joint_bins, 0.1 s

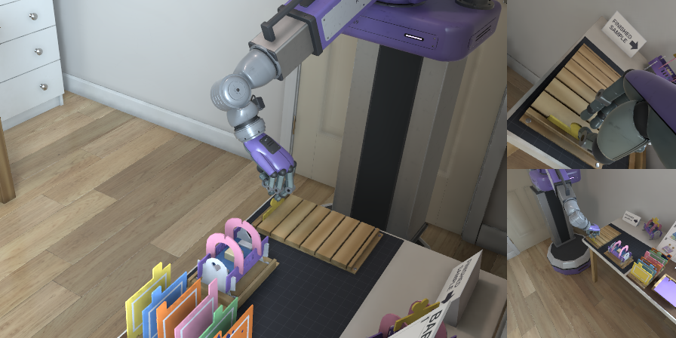R joints 11 65 82 37 -78 -116, 531 15 770, 0 0 -100, -6 100 0, 7, tips 16 39 120, 23 62 122, 6 59 122, -8 30 75, -18 32 67. Torso joints 705. Camera 1427 553 1494, -70 -47 -54, -58 81 5

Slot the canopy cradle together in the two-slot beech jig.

128 127 130 128 129 127 18 128 128 128 128 128 128 128 128 128 128 128 128 128 128 128 128
